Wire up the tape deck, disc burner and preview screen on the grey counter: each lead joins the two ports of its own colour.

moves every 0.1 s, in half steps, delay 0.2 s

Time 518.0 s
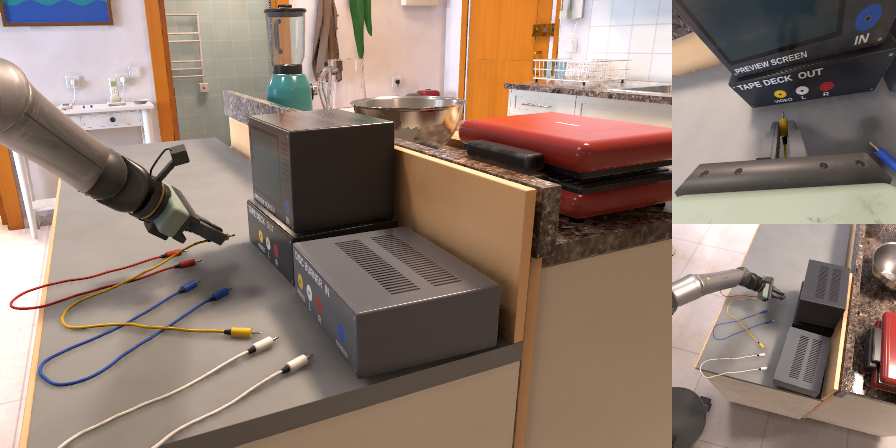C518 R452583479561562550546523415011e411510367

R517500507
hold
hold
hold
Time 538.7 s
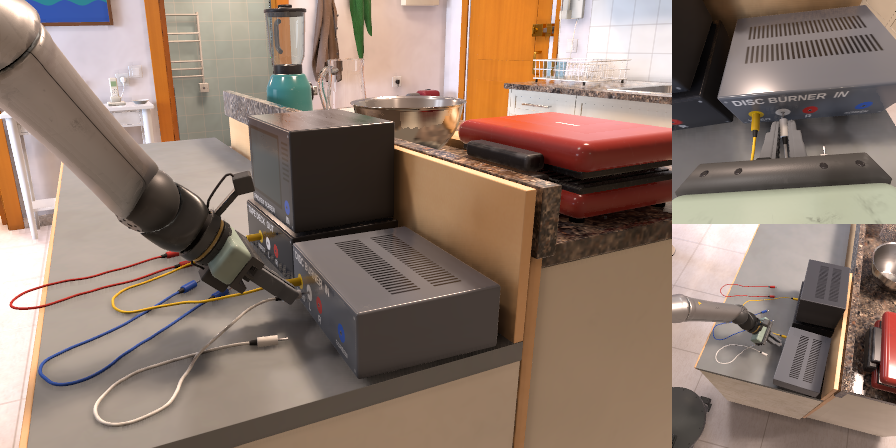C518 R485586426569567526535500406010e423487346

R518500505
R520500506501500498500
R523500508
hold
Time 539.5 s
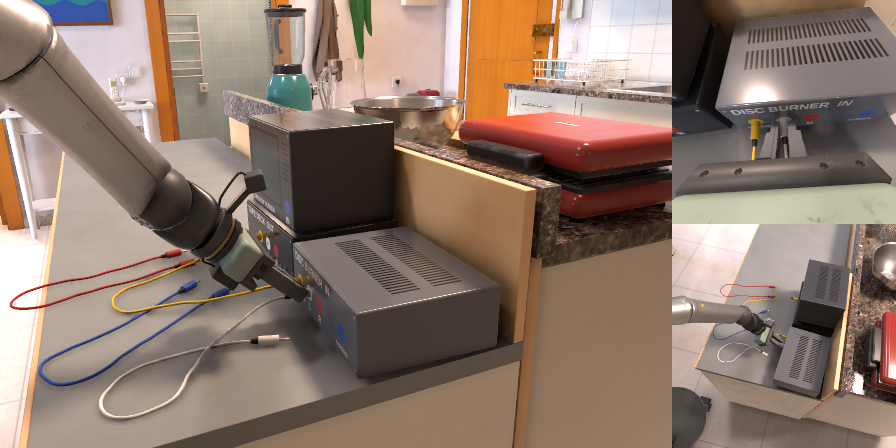C518 R488586427569568526535500406010e425488346

R499500497
hold
hold
R499498497500500500512
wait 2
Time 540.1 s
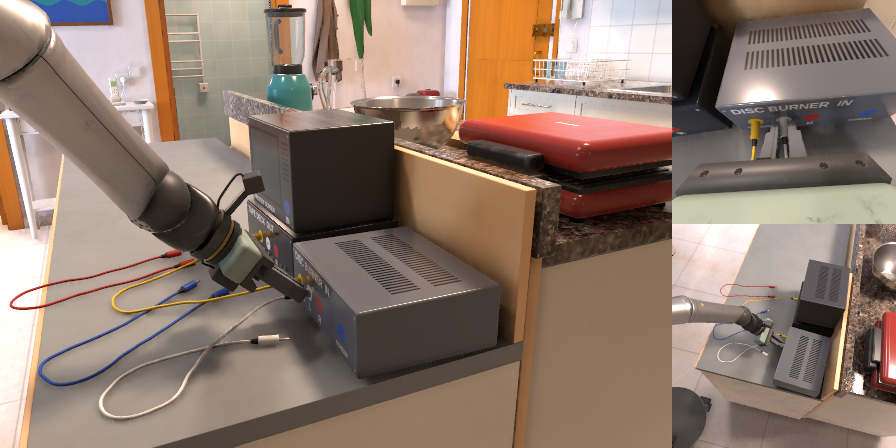C518 R488586427569567527535500407010e424488346

hold
R493490496500502500505
R482470491500506500500
R466460475499512497506
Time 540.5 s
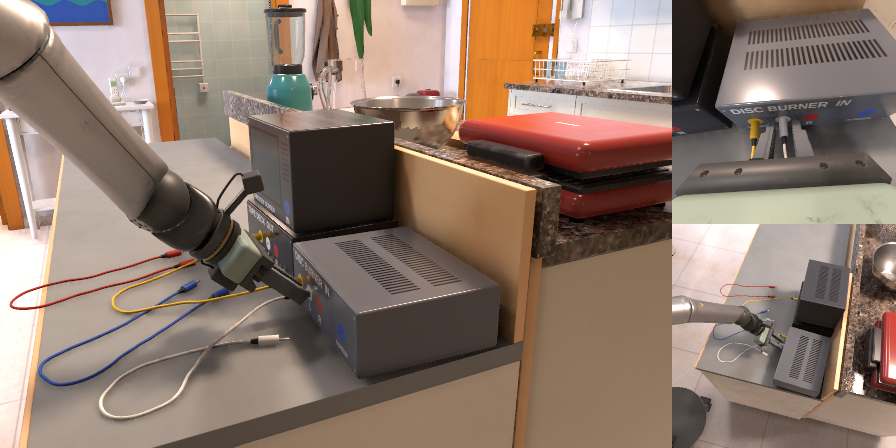C518 R488586427569567527536500407022e424488346

R446466451499518497500
R439482436499524497504e465468477
R441502428500526496500e470478484
R454516442500522496500
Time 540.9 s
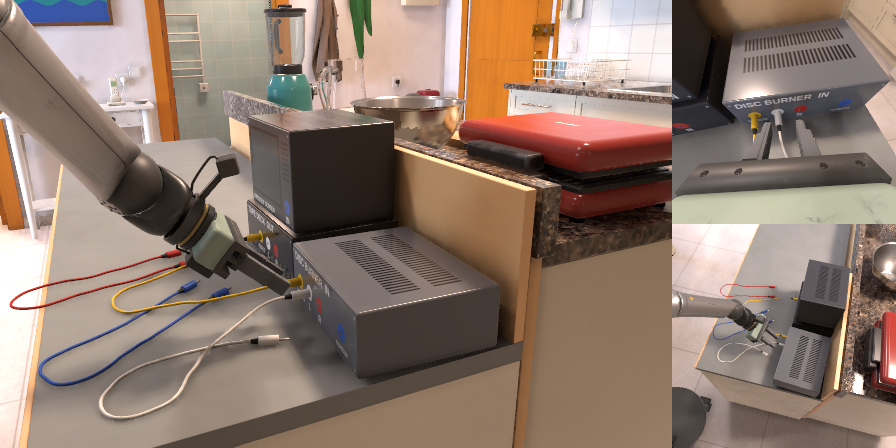C518 R480579421572566521528500404033e418481342

R472520463499518497500
R489518483500512500500
hold
R498500499
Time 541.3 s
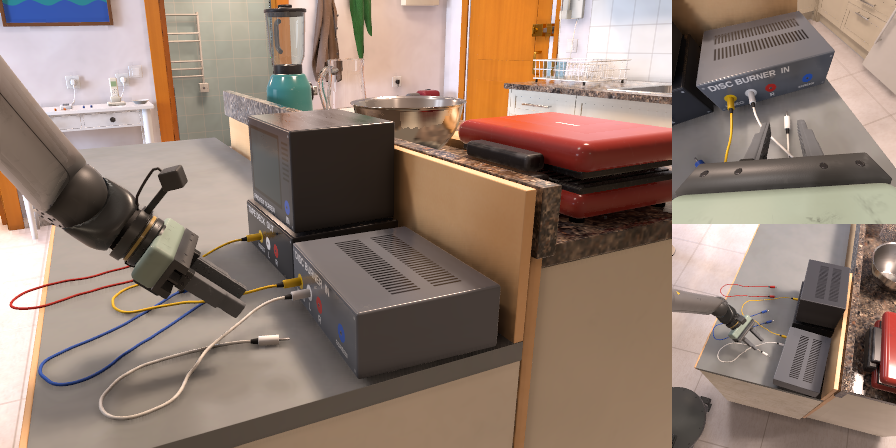C518 R470581408576564509511500401037e413479341

hold
hold
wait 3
R528520503500500500487
R553538507500500500486
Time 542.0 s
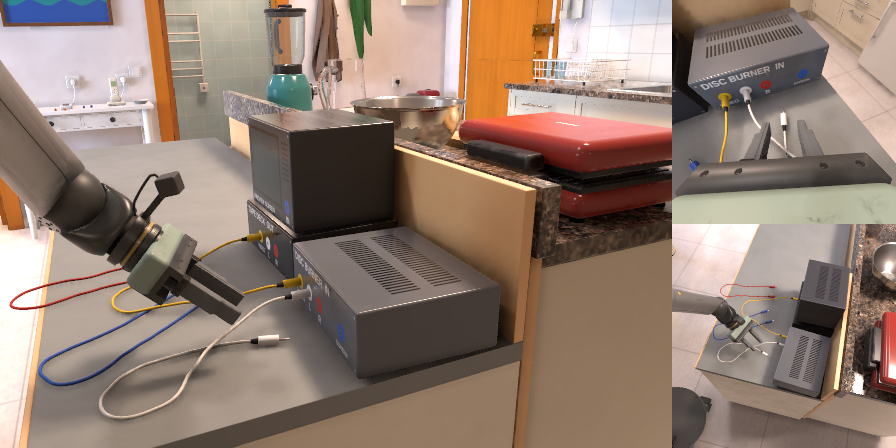C518 R469582408576564507509500400037e413479341

R545546505
R521542502
R508532502
R504520502
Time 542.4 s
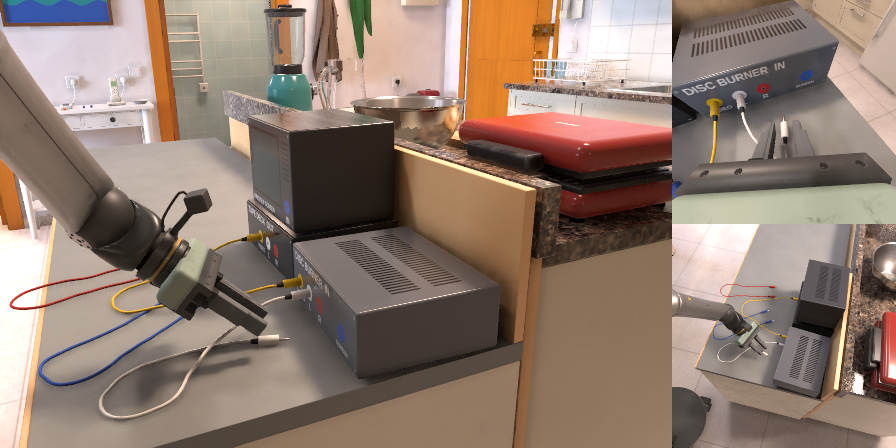C518 R477588409576564507509500400023e417484345

hold
hold
R500502500500498500476
hold
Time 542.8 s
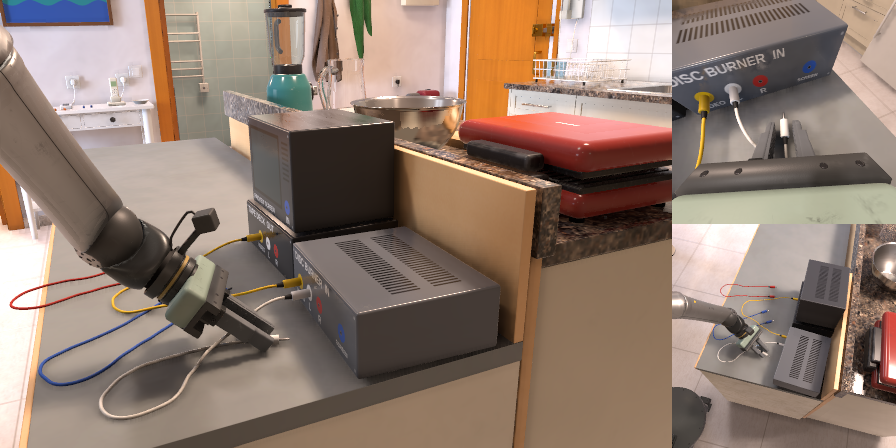C518 R478593409576564507509500400023e418487348

R500502500500500500500
hold
hold
hold
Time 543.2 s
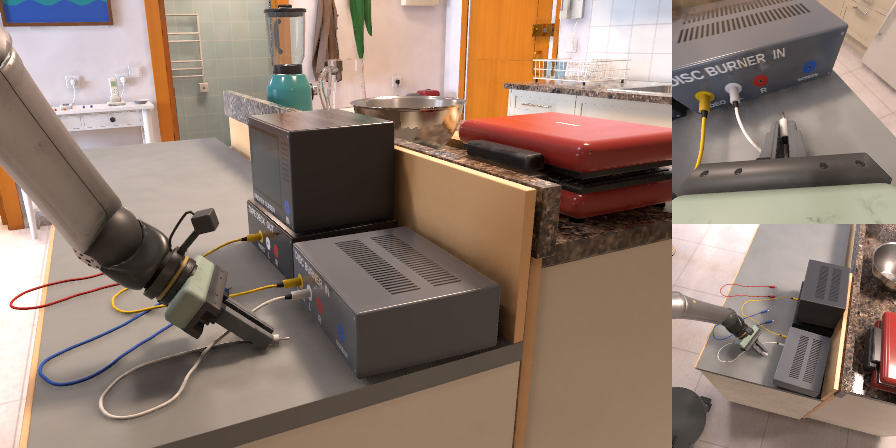C518 R478593409576564507509500400010e418487348

R500474500
R498446508
R488438536500496500500
R477448569500492500500e497498501
R469464590500488500500e500516518
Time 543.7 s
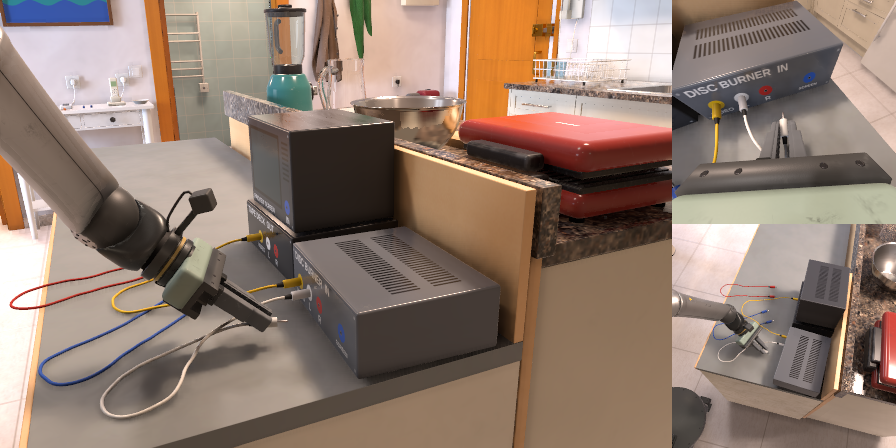C518 R478585411576564508510500401010e417484346

R467482598503486499500e495528531
R464492603503484499500e493536539
R464496603503484499500e495540540
R464500603502484501500
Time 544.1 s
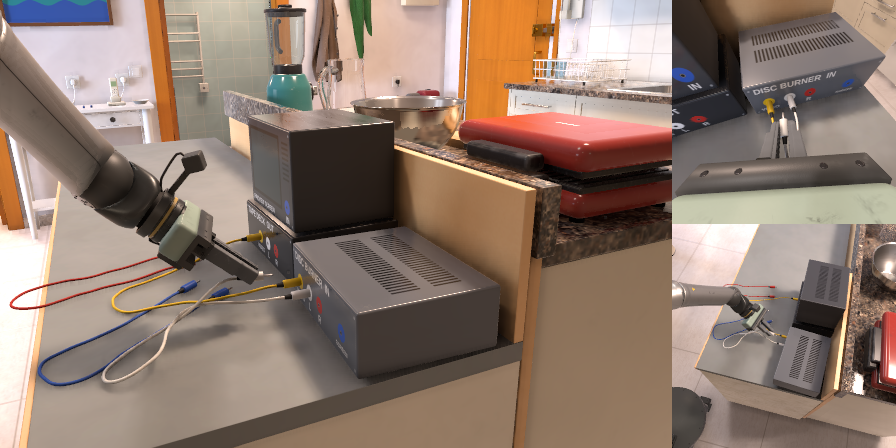C518 R471579431575564515519500402010e416487349

R463502605502484501500
R464506603504484500500
R466512602504484500500
R477528594503484499500
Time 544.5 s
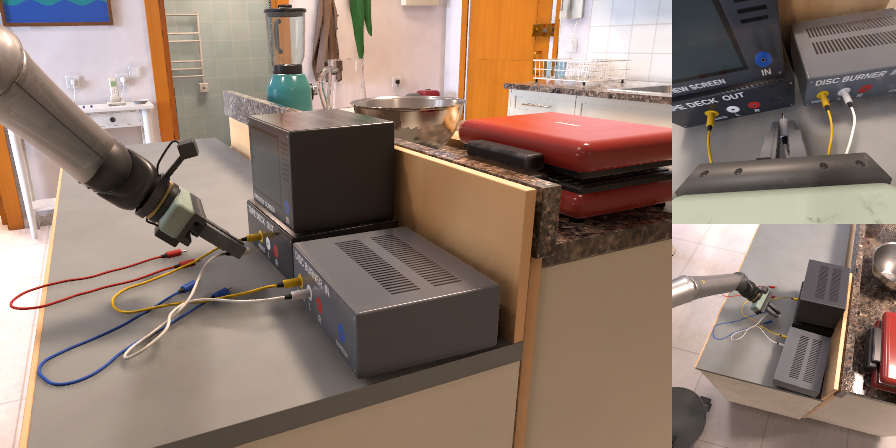C518 R463579454573564524530501405010e414497359

R493540582503486499500
R511530556503490499500
R524512526
R520502508502498501500
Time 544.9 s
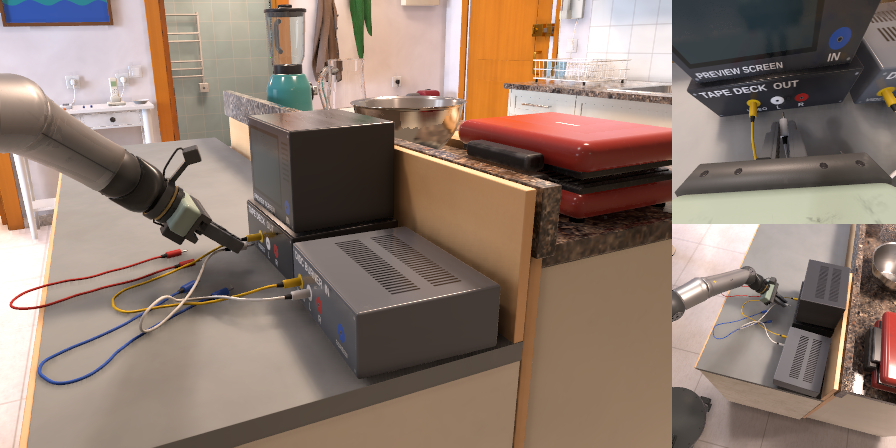C518 R459585473569564532540503408010e413514369

R507502504500498500500
hold
hold
hold
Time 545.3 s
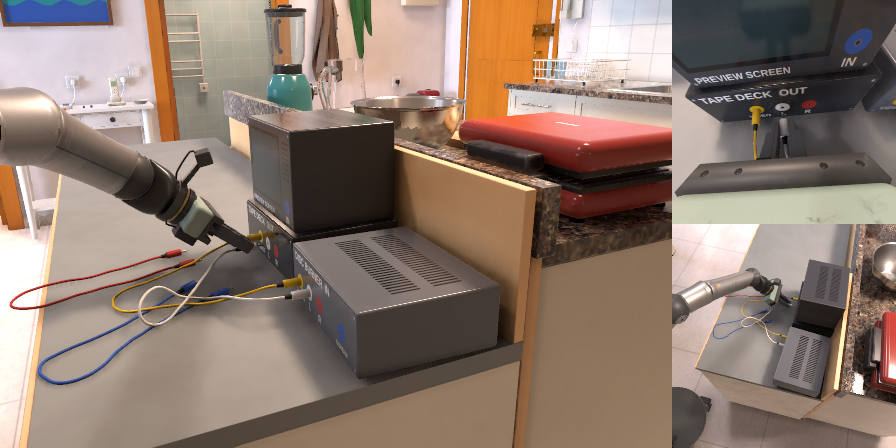C518 R463586476569564534542503409010e414519370

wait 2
R504500500
R510498503
R511500506
R512500507
R513500505
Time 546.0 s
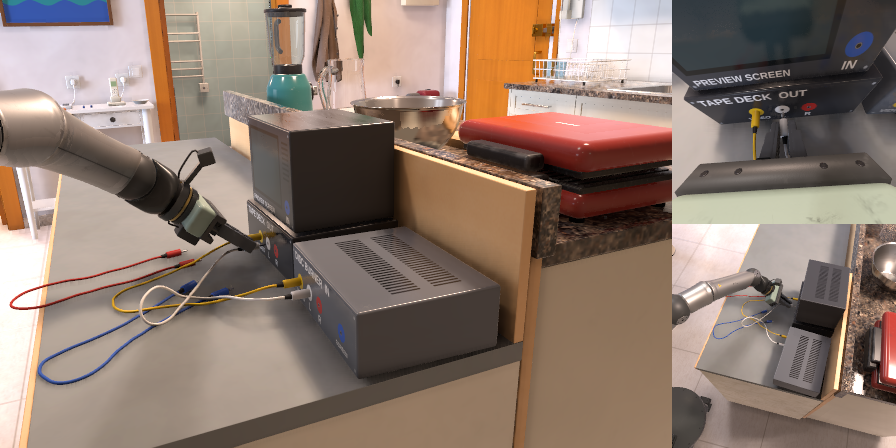C518 R464586476569564534542503409010e415519371

R515500506
R517500507
R519500508
R519500508
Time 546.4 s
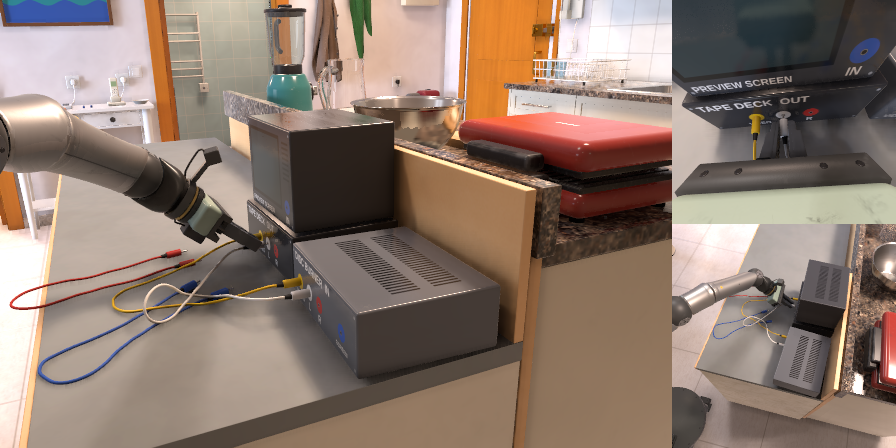C518 R466586477569564534542503409010e416522371

R523500508
hold
hold
R506500501
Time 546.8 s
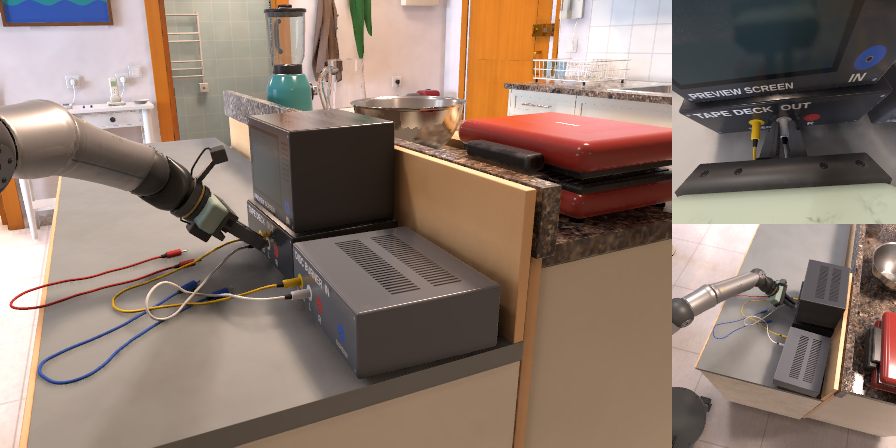C518 R468586478568565534542503409010e416524372

R499500497
R497500496
hold
hold
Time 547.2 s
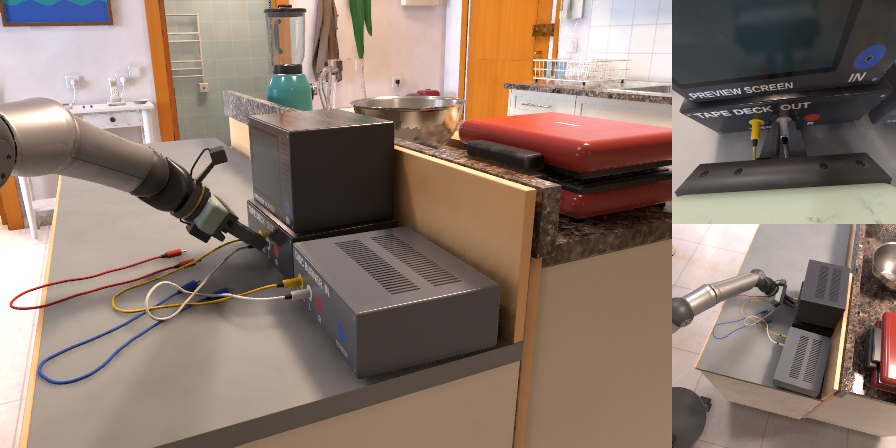C518 R468586478569564534542503409010e416523372

R500500500500500500500
hold
hold
hold
R498500499500500500512
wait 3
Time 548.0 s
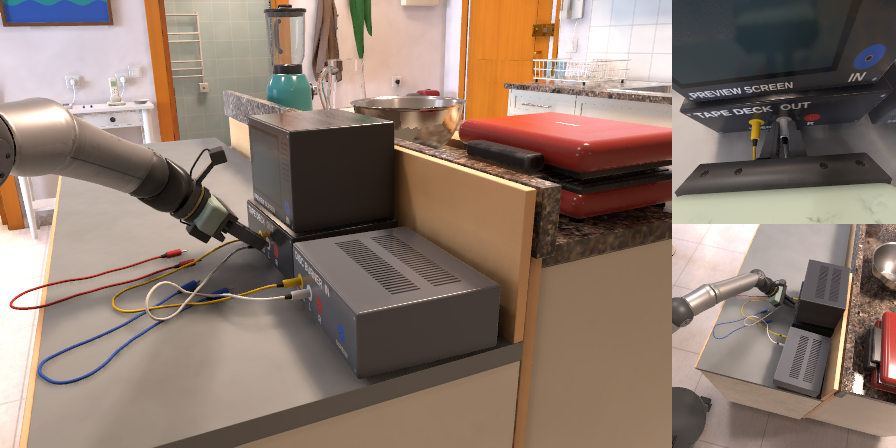C518 R468586478569564535542503409012e416523371

R495492497500500500504
R482472491
R460458486498496499505
R431462481497492501500
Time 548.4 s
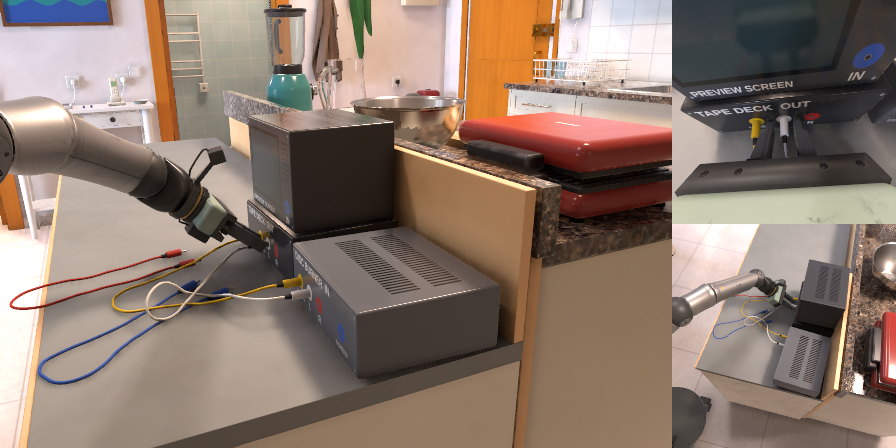C518 R467585478569564535542503409026e416522371

R408472481497488501504
R398484483498486499500
R397500484496486498500
R399516485496486500500e467474489
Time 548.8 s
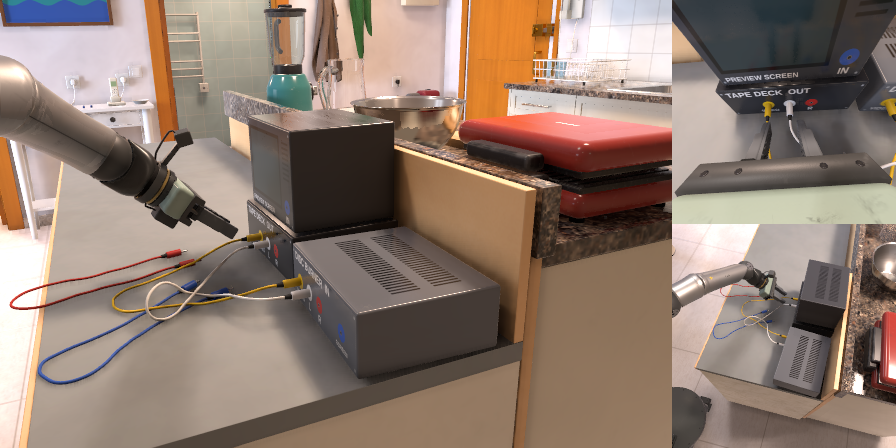C518 R453577474567564538548502412035e410509367

R416522487497486501500
R446522492498490499500
R473520495498494499500
R489512499
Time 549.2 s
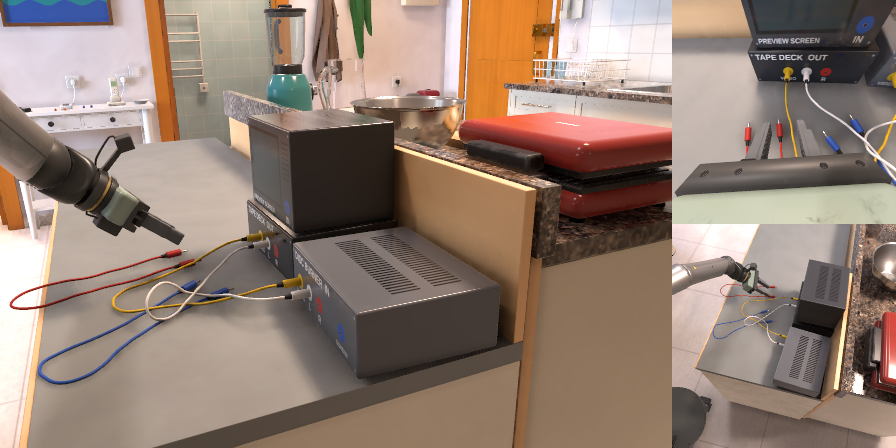C518 R431579471563564544557500418035e402502364

hold
hold
hold
hold
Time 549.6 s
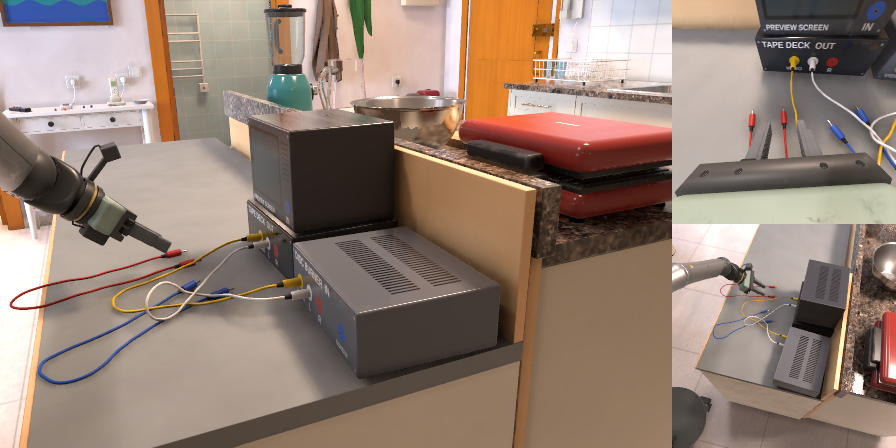C518 R427582470562564545559500420035e401502364

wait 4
R502500501
hold
hold
hold
R516510513500500500490
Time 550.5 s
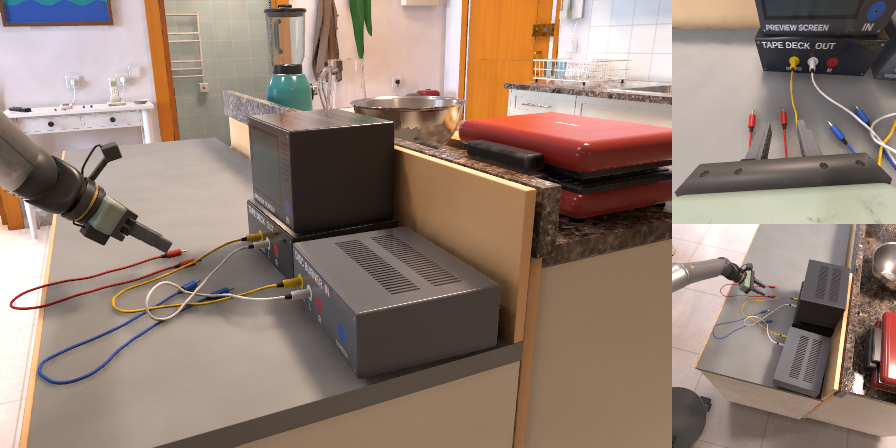C518 R428582471562564545559500420035e401502365

R532520526500500500485
R535534528
R526538523
R515534515
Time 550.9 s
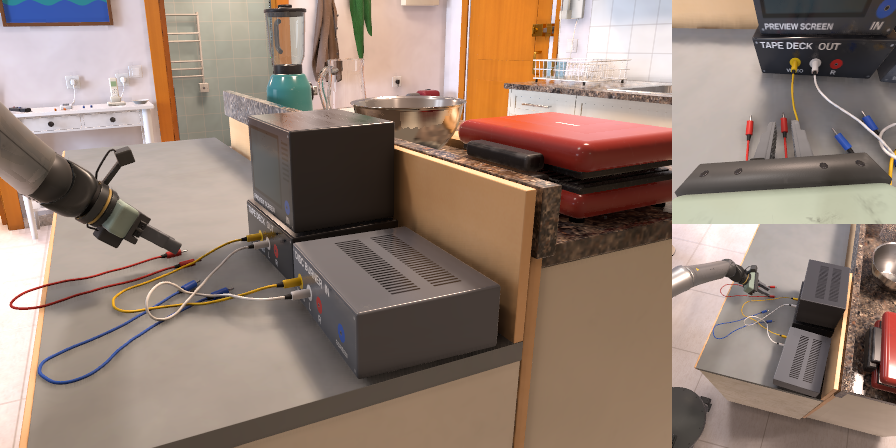C518 R432585474562565545559500419020e402505366

R506526506
R500516500
R500510500
hold
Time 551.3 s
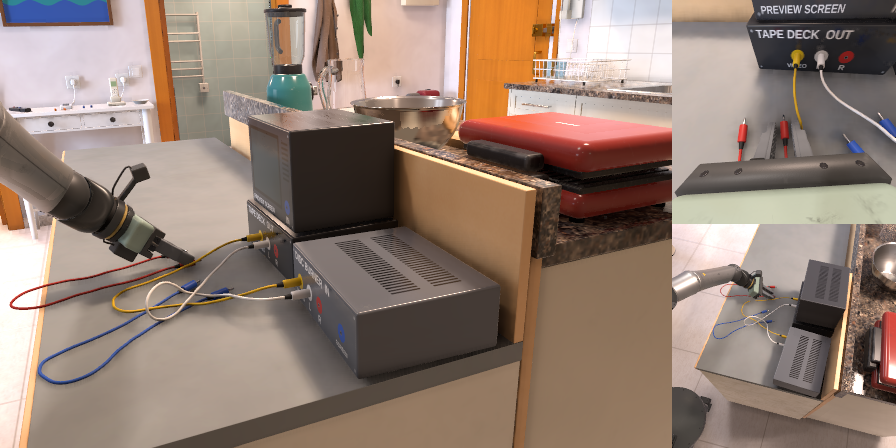C518 R435592477562565545559500420020e403512370

hold
R500500500502500501479
hold
hold
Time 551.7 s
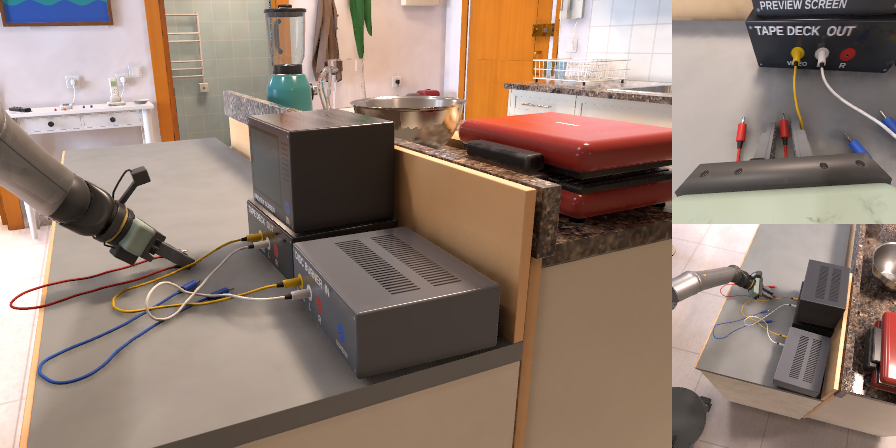C518 R435593477562564545559500420020e403513370

hold
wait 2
R501472498
R504446493
R520438466500502500500e519444467
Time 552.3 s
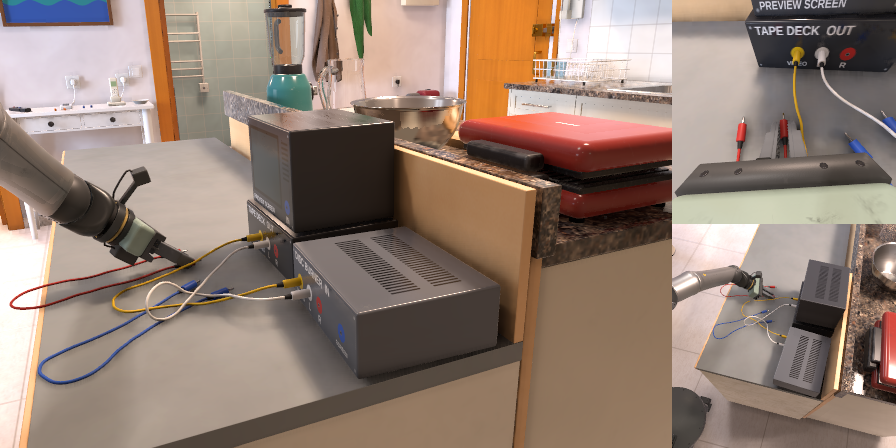C518 R435592477561564546559500420010e403513370

R540448437498506499500
R554462420498508499500
R557482413499510502500
R559492409499510502500
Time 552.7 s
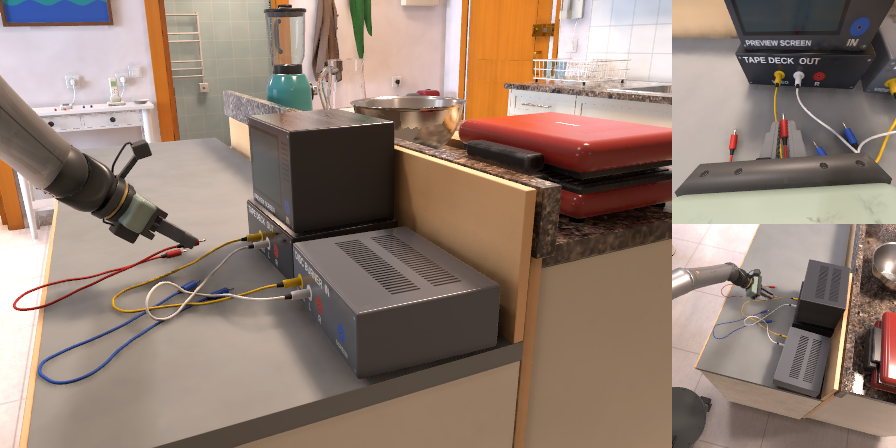C518 R441580467563564544557500418010e406501363

R560494407498512499500
R559498409498512499500
R562500408500512500500e518462457
R560502407500512500500e520466458
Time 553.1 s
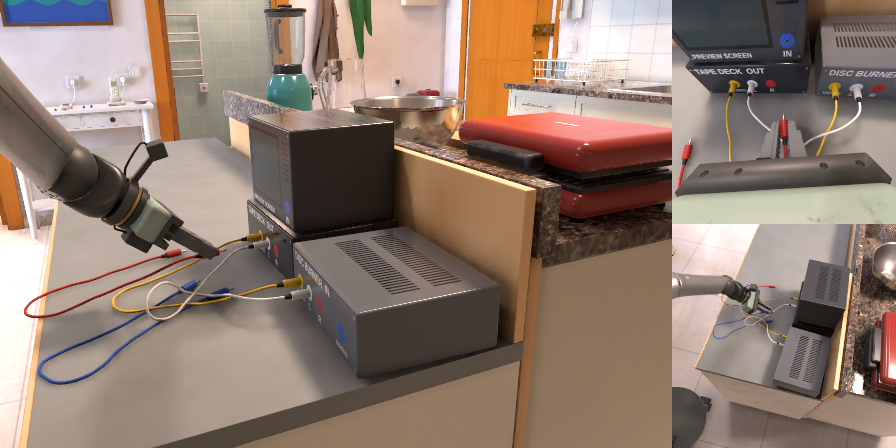C518 R454578447566564539551500414010e409488352

R558506411500512500500
R558510411498512499500
R561518415497512501500
R569530437499512502500
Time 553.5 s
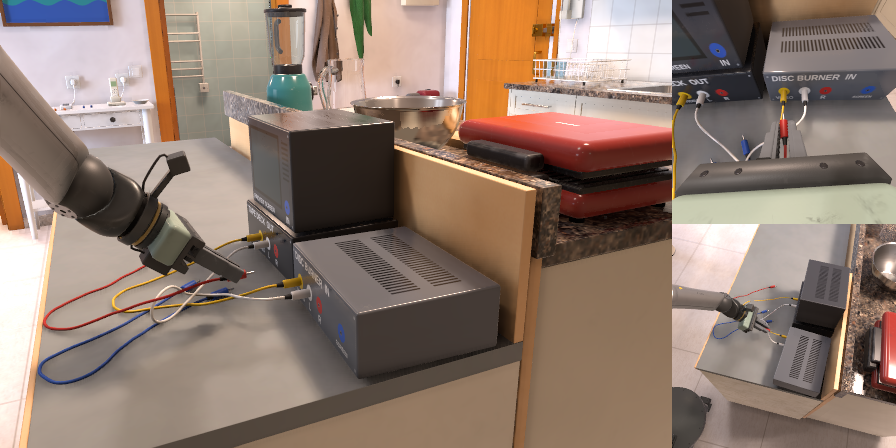C518 R468579426569564533543500410010e412480343

R572534466500510500500
R559524491
R538508504
R520500506
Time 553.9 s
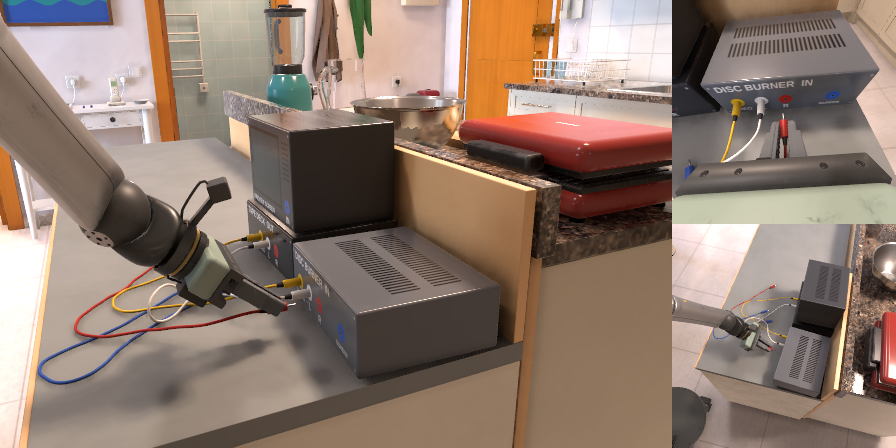C518 R483585414571565527536500407010e417480341

hold
hold
hold
hold
hold
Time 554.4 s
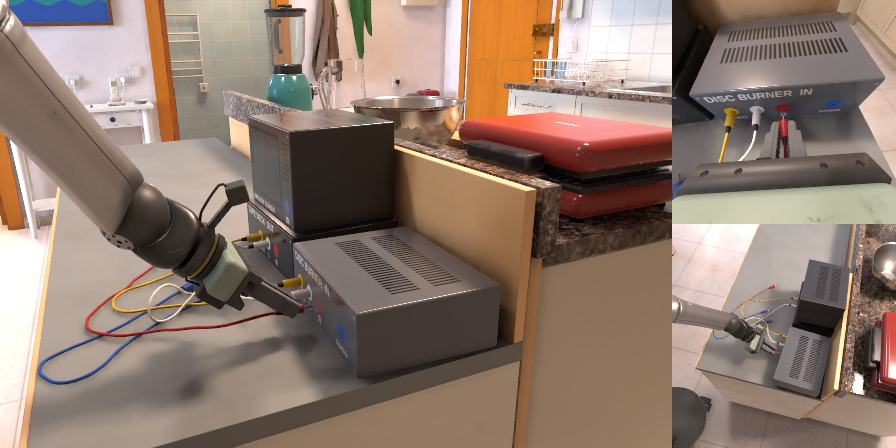C518 R486585415572564527536500407010e419482342

hold
R504500502
R510502503
R513502505
R513500505
R513498505
R515498506
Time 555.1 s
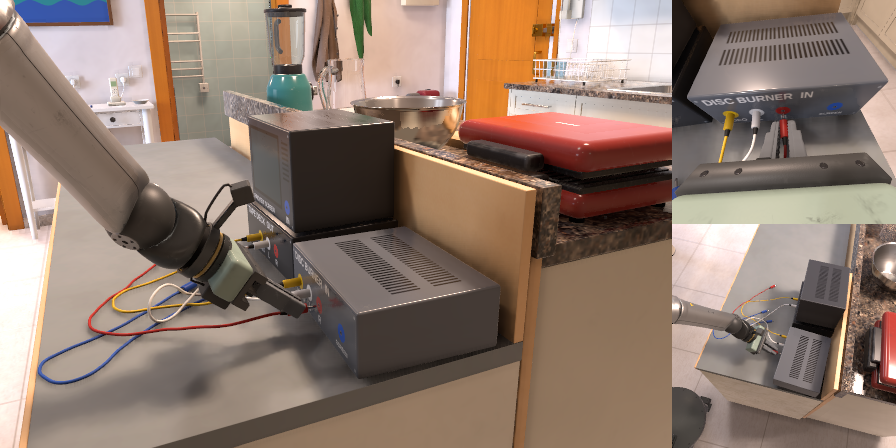C518 R488586416571565527536500407010e420483343

R515500506
R517500507
R519500508
R522500509
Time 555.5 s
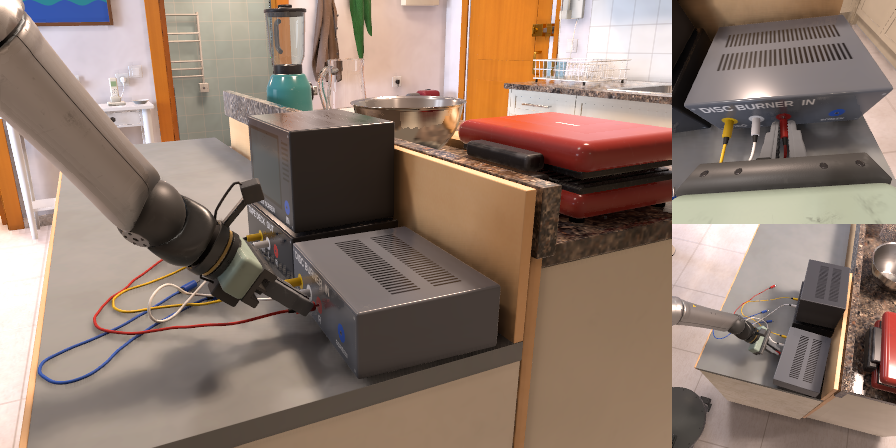C518 R490586417571565527535500406010e421483343

R519500508
hold
R505500503e505502498
R498500499
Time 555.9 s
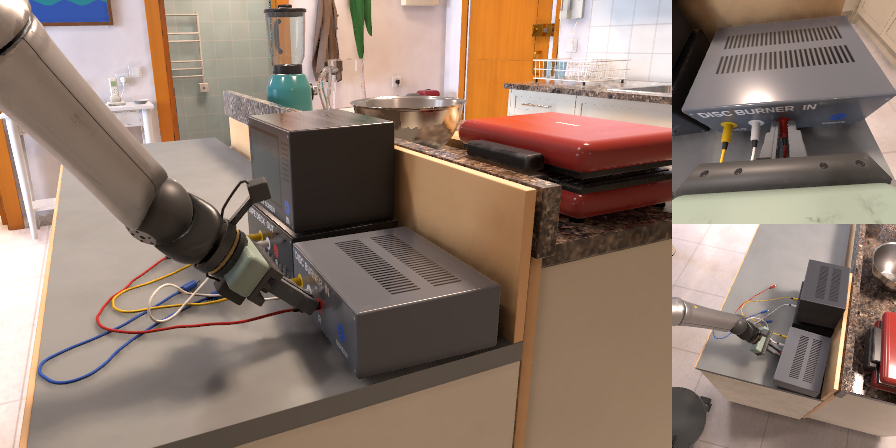C518 R492586417571565527536499407010e422484344

R496500498
hold
hold
R500500500
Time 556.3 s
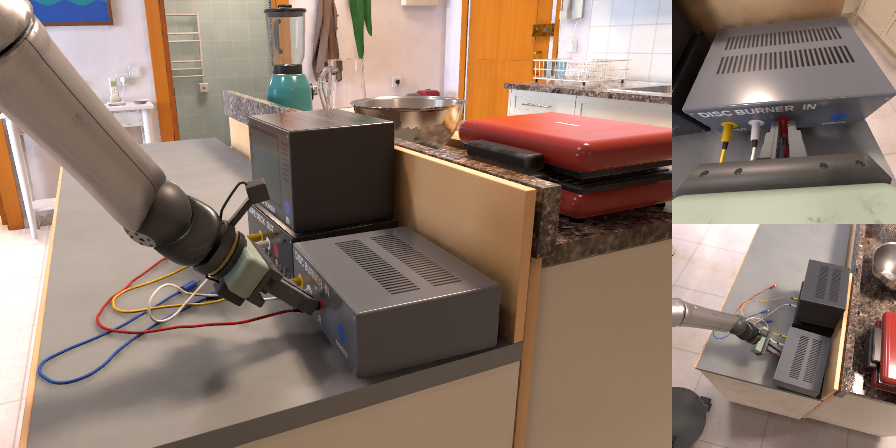C518 R492586417571564527536500407011e422484343

hold
hold
hold
R500500500500500500512
hold
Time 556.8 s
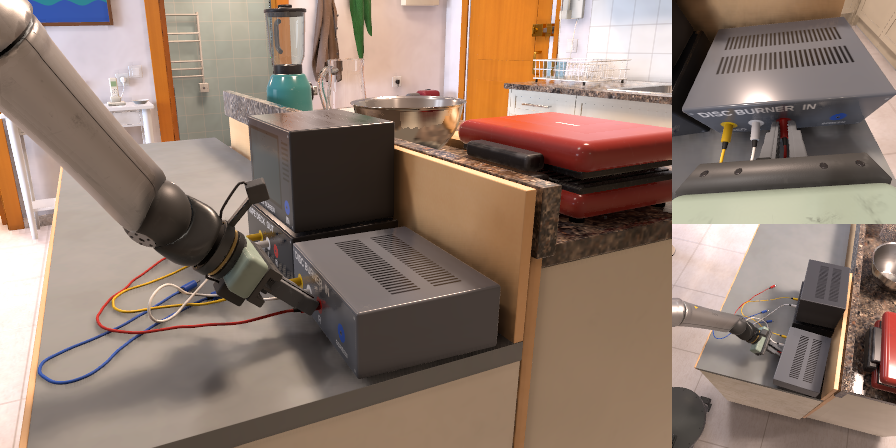C518 R492586417572564527536500407010e422484343

hold
hold
R494492499
R478472500
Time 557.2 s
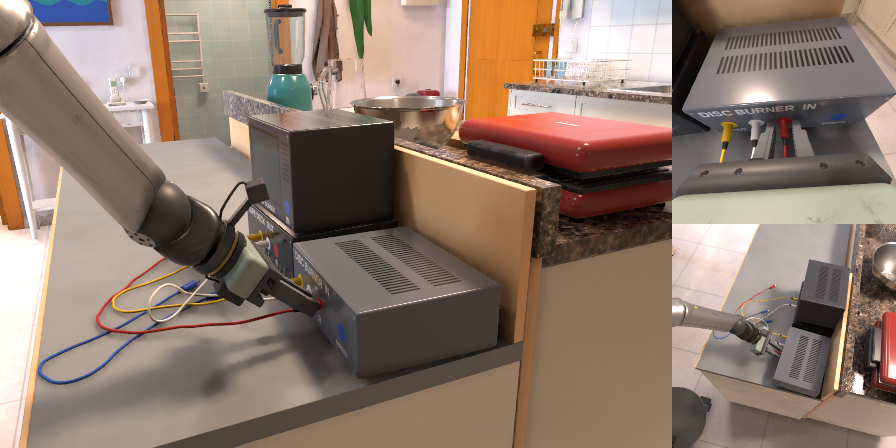C518 R492586417572565527536500407022e422484343

R457456509500498500505
R435454533500490500500
R421464556500482500507
R417476572501476498500
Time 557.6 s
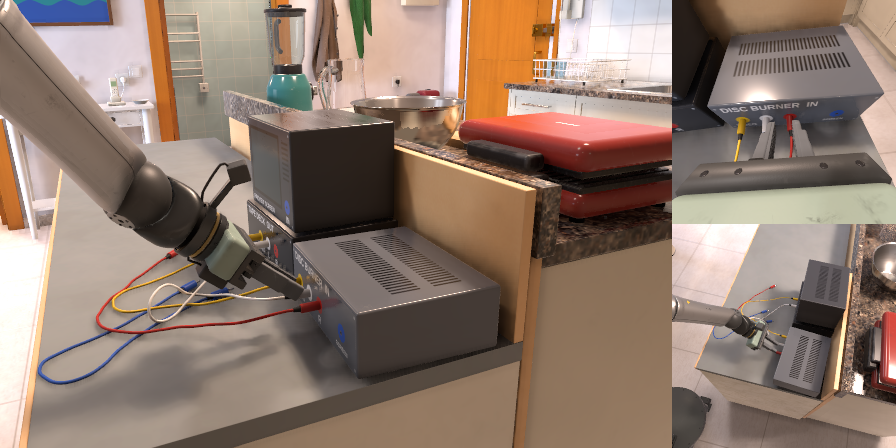C518 R485579419571564528537500407027e419481341

R418486579501470498500
R419494581503466499500e488508514
R420496582503466499505e493512517
R421498585501466498500
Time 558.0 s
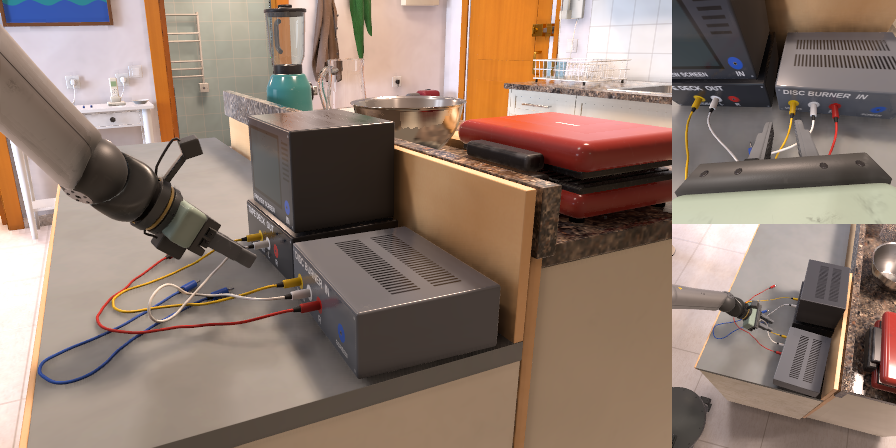C518 R466574435564564542555500417029e413479342

R419500586501462498500
R419500584503462499500
R420504582503464499500
R418508583503466499500
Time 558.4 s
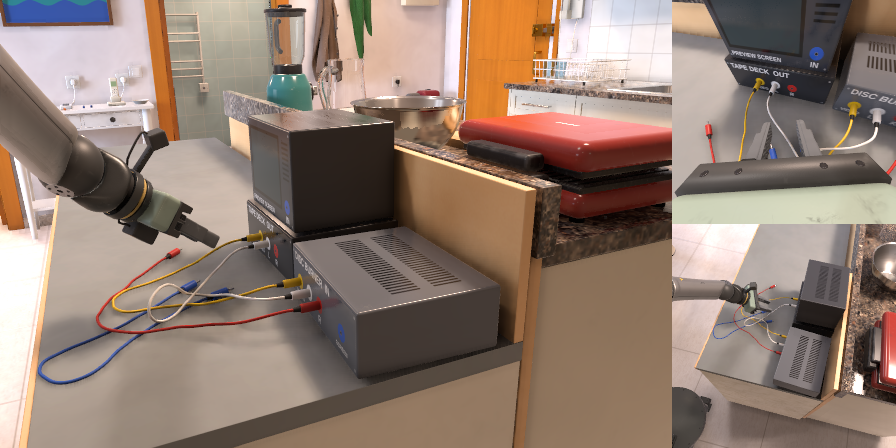C518 R449574454551562559576500435034e411483346

R420514580503466499503e499538536
R421526576503468499500
R434534565500476500500
R454528544500486500500
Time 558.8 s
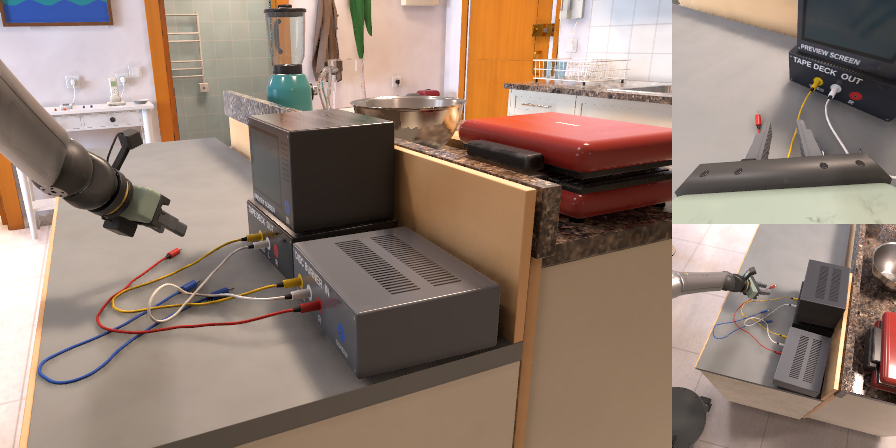C518 R431576472534561571590500456038e409490354

R479516523
R491508509
hold
hold
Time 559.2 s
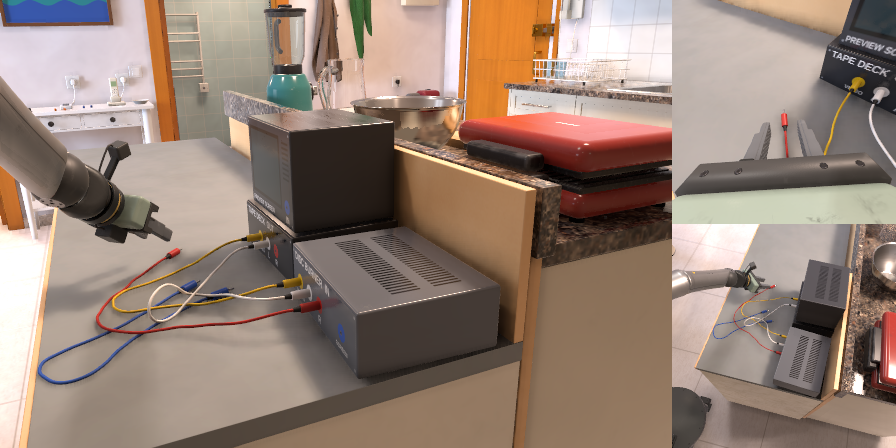C518 R422582481528561574594500465037e408498360

hold
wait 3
R508510520500498500490
R516522538500498500486
R518534539
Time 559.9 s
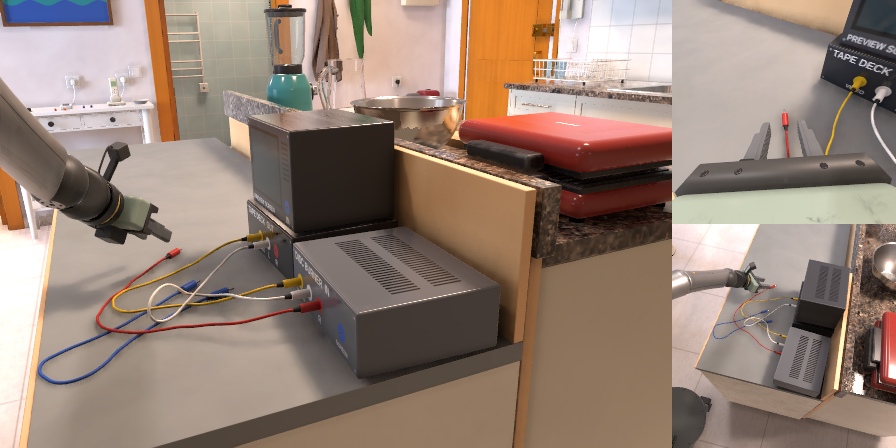C518 R422582481528561574594500465037e407498361

R513536532502498501500
R508534520
R505526507
R499514502
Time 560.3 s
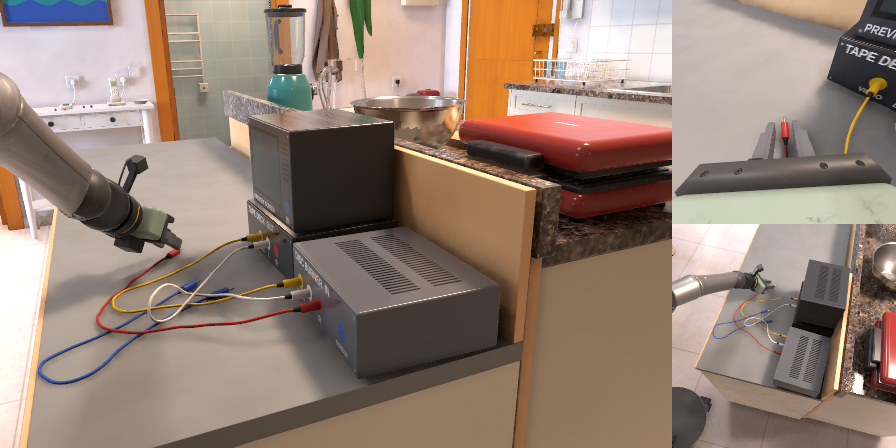C518 R426590489527561575594500466023e410508366

R502510501
hold
hold
hold
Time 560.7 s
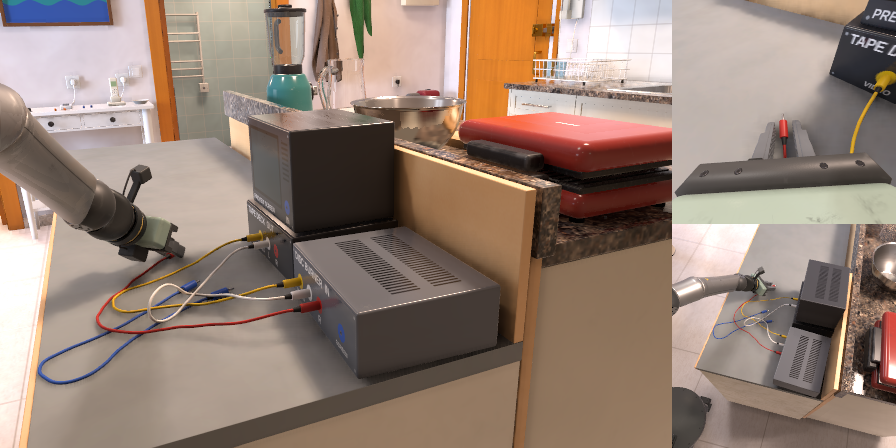C518 R426593490527561575594500466023e409511368

R500500500500500500476
hold
hold
hold
hold
